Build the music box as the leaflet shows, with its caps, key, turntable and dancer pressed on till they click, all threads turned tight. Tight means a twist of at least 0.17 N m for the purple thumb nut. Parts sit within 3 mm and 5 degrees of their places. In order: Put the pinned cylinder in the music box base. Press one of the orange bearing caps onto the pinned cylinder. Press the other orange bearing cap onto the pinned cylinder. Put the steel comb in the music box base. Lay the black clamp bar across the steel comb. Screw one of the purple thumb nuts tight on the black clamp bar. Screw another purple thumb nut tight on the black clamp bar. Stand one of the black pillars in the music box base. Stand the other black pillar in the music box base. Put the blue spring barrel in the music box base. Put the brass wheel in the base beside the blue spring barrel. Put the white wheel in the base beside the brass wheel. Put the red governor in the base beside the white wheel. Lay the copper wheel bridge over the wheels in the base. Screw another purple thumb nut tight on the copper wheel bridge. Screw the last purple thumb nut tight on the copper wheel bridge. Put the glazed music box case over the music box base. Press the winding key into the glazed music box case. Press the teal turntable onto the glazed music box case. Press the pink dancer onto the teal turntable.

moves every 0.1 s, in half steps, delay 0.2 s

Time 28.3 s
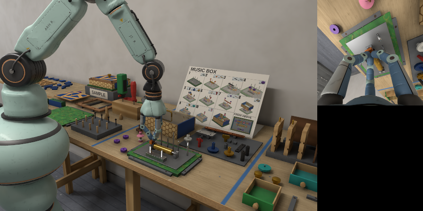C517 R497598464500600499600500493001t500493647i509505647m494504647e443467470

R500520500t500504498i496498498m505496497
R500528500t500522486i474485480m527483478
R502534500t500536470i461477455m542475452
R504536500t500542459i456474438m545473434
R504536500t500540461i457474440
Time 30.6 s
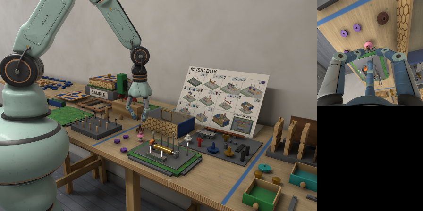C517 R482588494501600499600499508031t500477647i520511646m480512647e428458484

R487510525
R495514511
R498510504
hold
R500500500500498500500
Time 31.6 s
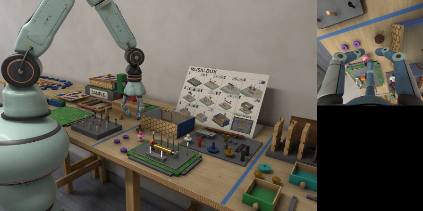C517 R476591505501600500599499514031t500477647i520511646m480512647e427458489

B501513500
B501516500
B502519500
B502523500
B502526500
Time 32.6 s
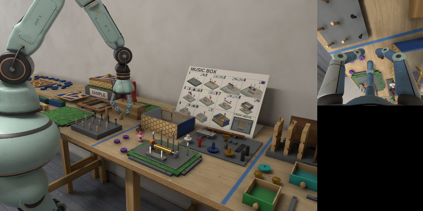C517 R462591518501600500599499514031t500477647i520511646m480512647e412458502

B503538500
B503539500
B503539500
B503539500
B502539500
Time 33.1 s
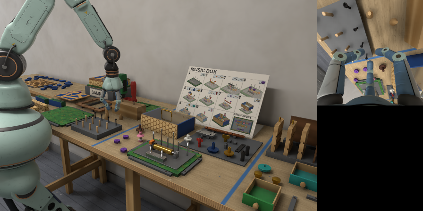C517 R446591531501600500599499514031t500477647i520511646m480512647e397458515

B502538500
B503537501
B503537501
B502536500
B502533500
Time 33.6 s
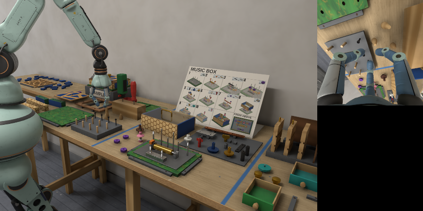C517 R430591544501600500599499514031t500477647i520511646m480512647e381458529

B502531500
B502528500
B502525500
B502522500
B502520500
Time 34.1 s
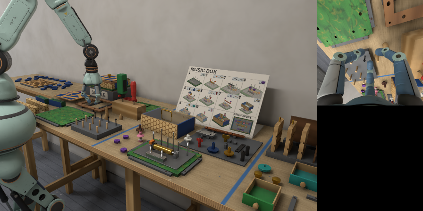C517 R417591556501600500599499514031t500477647i520511646m480512647e368458540

B501517500
B501513500
B500509500
B500505500
hold
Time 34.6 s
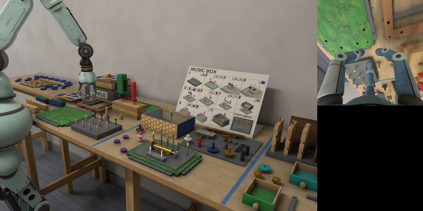C517 R409591563501600500599499514031t500477647i520511646m480512647e360458547

hold
R500498500
R500482502
R497462506
R493438521500498500500
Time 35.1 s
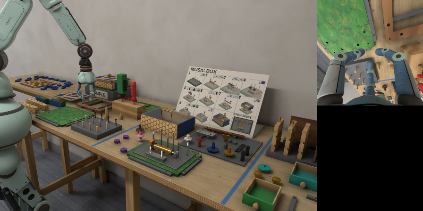C517 R409591563501600500599499514031t500477647i520511646m480512647e359458548

R489426543500496500500
R479440570500488500500
R475462592502482498500
R471486601502480498500
R471496605504480499500
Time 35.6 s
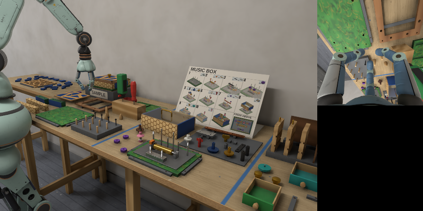C517 R406576573501600500598499518031t500477647i520511646m479512647e348452547

R469500609504480499500
R469500609504482499500
R471502607502482498500
R471502607502482498500
R471500605504482499500
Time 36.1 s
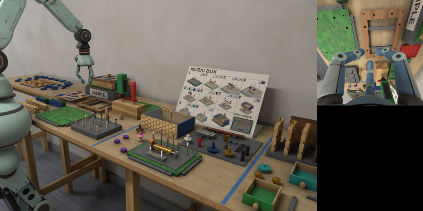C517 R398574601503600502593496536031t500477647i520511646m479512647e345454557

R469500605504480499500
R469502605502482498500
R471502607502482496500
R470500609504480497500
R469500607504482497500
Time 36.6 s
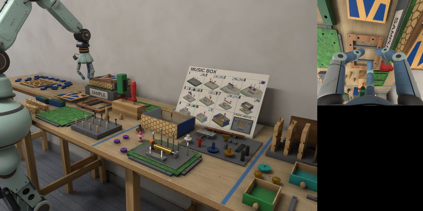C517 R389574630504600504586494551031t500477647i520511646m479512647e345460571

R469500605502482498500
R471500607502482498500
R471500607502482496500
R471502607504480497500
R469508607504480497500
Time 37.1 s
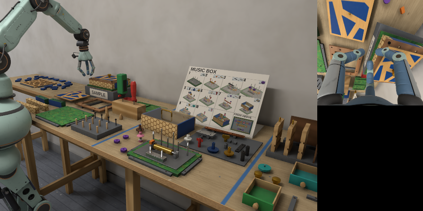C517 R380574662506600507574491566031t500477647i520511646m479512647e342474590

R471516601502480496500
R476528584502482496500
R482540564502486496500
R488546545502492498500
R492550531
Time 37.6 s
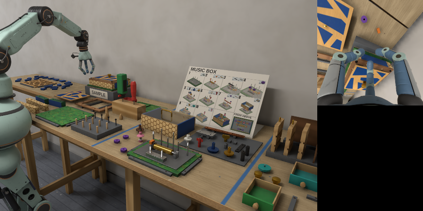C517 R373577686508599509562488577031t500477647i520511646m479512647e340489602

R495554522
R496554514
R497546506
R500532502
R502518500
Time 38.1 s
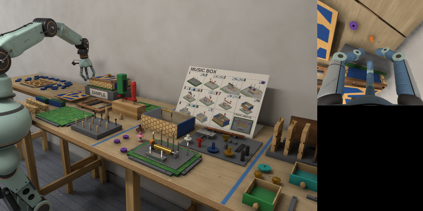C517 R371591695508599510559487579031t500477647i520511646m479512647e340502610

hold
R500500500
hold
hold
R500510500500482500500
R500522502500462500500
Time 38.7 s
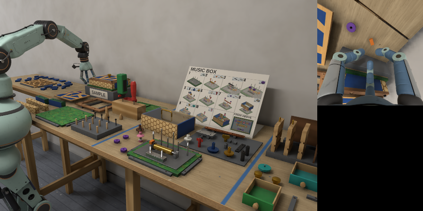C517 R371595695508599510559487579031t500477647i520511646m479512647e340504611

R498534504498442502500
R497540506500428502500
R498542504502424500500
R498540504502430500500
R498532502502450500500
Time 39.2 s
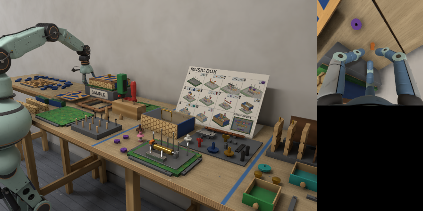C517 R370602696503599512524488596031t500477647i520511646m479512647e342509611

R500524502502470500500
R500520500
R500522500
R500514500500500500500
hold
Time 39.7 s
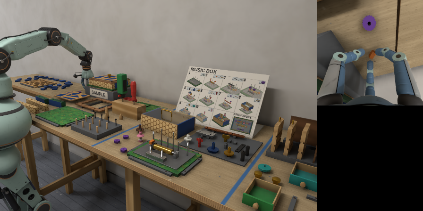C517 R370610696498599514484486598031t500477647i520511646m479512647e344514612

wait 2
Rt500504500i496498500m505497500
hold
Rt500504500i496498500m505497500
Rt500504500i499500500m501500499
Rt500504500
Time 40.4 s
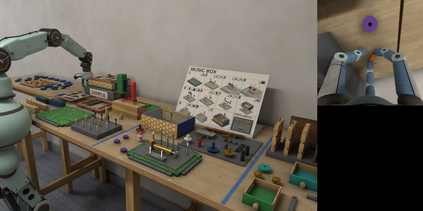C517 R370612696498599514484486598025t500480646i518510647m482510647e344515613

Rt500504500
Rt500504500m501500500
Rt500504500m501500500
Rt500504500m500501500
Rt500504500m500500499
